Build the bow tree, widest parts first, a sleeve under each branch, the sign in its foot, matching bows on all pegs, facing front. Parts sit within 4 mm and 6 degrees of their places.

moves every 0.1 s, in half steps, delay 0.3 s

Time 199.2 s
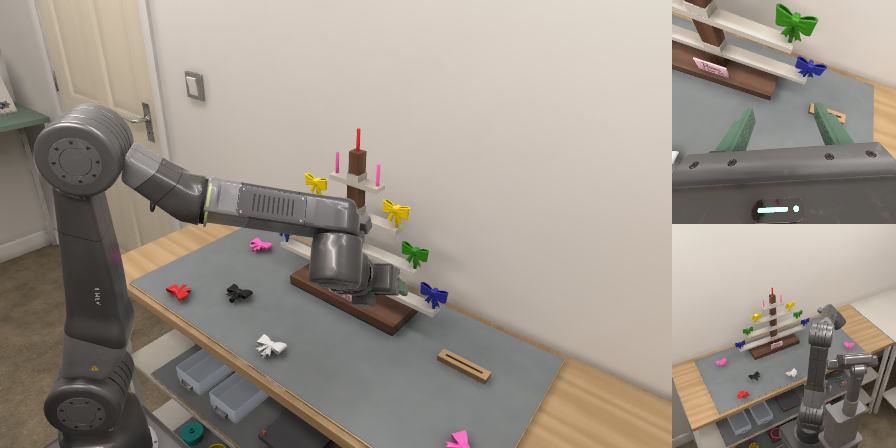C528 R528645439537575555593474472072e423560408

R549562428423480518500
R557562430426480516500
R564562436428482515500
R563558446437484513500
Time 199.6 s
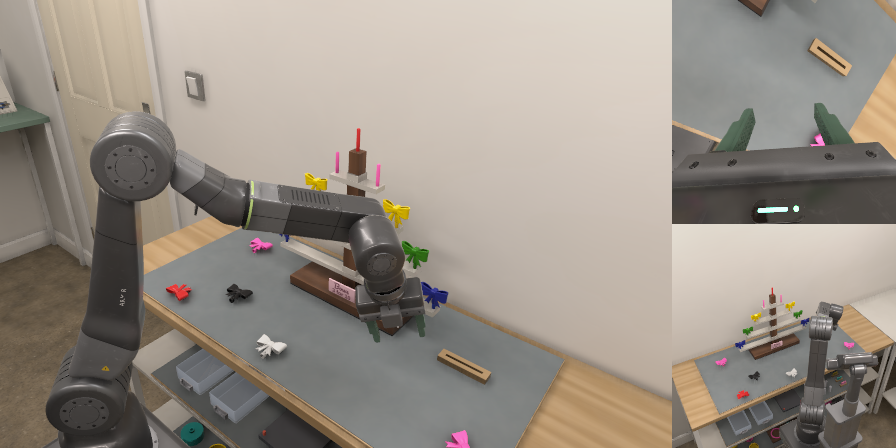C528 R536658423522597512598478499072e441566414

R560552457448486510500
R553546468461488507500
R545540478472492505500
R528530486485496502500
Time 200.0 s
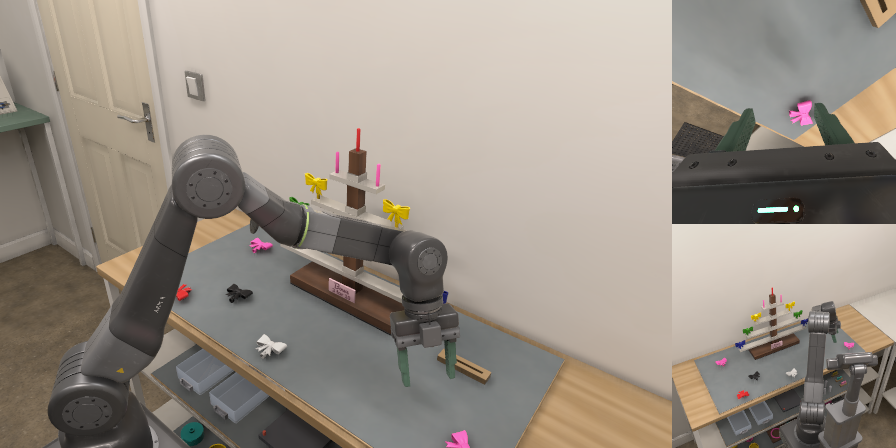C528 R549671410512594467598494518072e461578422

R514522493494498500500
hold
R500502500
hold
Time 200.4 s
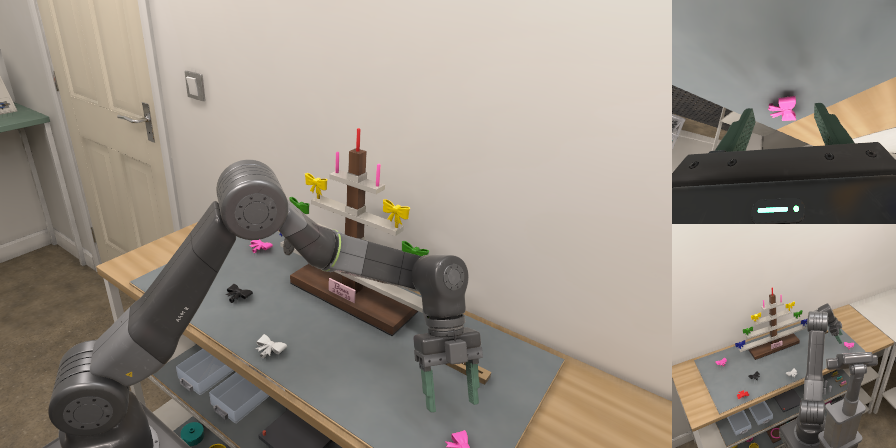C528 R557679406510587452597501523072e470586425

hold
R500514492498500500467
R500530484
R502538478500500500500
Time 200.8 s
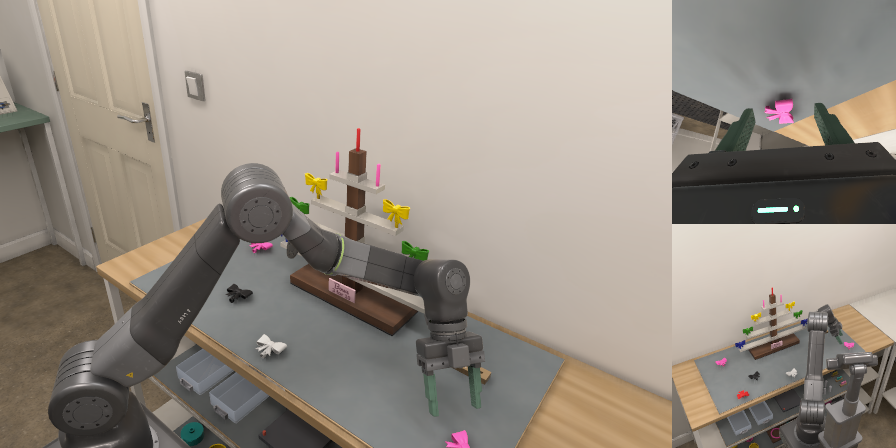C528 R558680406511587452597501524072e470586425

R502536478
R501528482
R501518490
R499506496
